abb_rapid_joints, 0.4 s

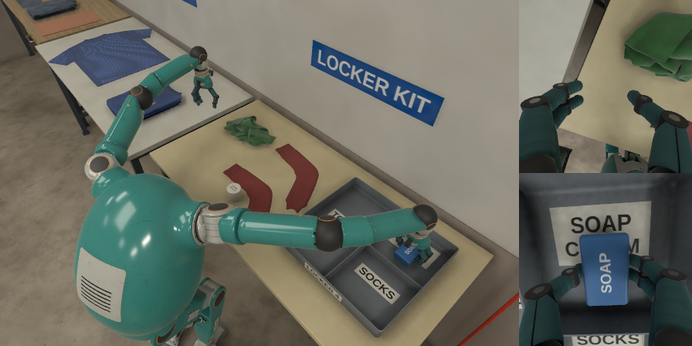R joints 94 112 -93 50 -53 68 -110, 392 -782 834, 19 -7 -98, -40 -92 -1, 54, tips 0 -35 145, 12 35 146, -12 35 146. L joints 134 47 -85 41 -77 102 -64, 676 209 966, 0 0 -100, 3 -100 0, 63, tips 0 40 146, 12 -40 146, -12 -40 146. Torso joints 332. Base. Camera -372 -645 1856, 61 34 -72, 46 -89 -3
T_ROB_R: MoveAbsJ [93.8,111.8,-93.2,50.4,-52.9,68.4,-110.2], vmax, fine, tool0;
T_ROB_R: g_MoveTo 53.6;
T_ROB_R: Set_thumb [0.0,-35.4,144.9];
T_ROB_R: Set_index [11.5,35.4,146.3];
T_ROB_R: Set_middle [-11.5,35.3,146.3];
T_ROB_L: MoveAbsJ [133.7,47.3,-84.6,41.5,-76.8,101.6,-64.2], vmax, fine, tool0;
T_ROB_L: g_MoveTo 62.8;
T_ROB_L: Set_thumb [0.0,40.3,145.6];
T_ROB_L: Set_index [11.5,-39.6,146.5];
T_ROB_L: Set_middle [-11.5,-39.6,146.5];
Set_torso [332.3];
Set_base [0.0,0.0,0.0];

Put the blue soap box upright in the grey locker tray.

T_ROB_R: MoveAbsJ [93.0,111.5,-93.8,50.6,-51.9,67.3,-110.5], vmax, fine, tool0;
T_ROB_R: g_MoveTo 41.1;
T_ROB_R: Set_thumb [0.0,-36.0,144.9];
T_ROB_L: g_MoveTo 62.9;
T_ROB_L: Set_thumb [0.0,40.3,145.5];
T_ROB_L: Set_index [11.5,-39.7,146.4];
T_ROB_L: Set_middle [-11.5,-39.7,146.4];
